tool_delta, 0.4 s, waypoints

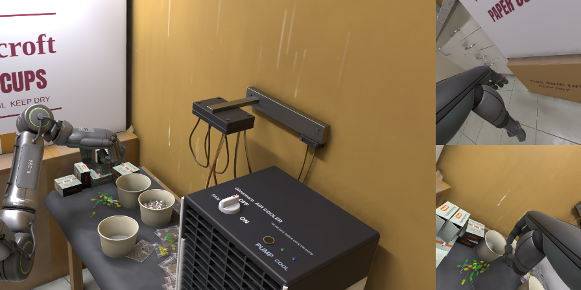R -224 691 1138, 40 92 3, 85 -38 38, 0, tips 21 46 128, 22 63 129, 8 53 77, -12 50 69, -26 49 62. L -1049 623 1097, 0 100 0, -13 0 -99, 114, tips 18 13 147, 25 -124 148, 5 -125 149, -15 -125 145, -33 -123 122. Camera 807, 4 46 89, 100 -9 0

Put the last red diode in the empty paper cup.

R394459520498465454500t500504498i500496498m500500500r500499500l501500500 L500500500500500500500
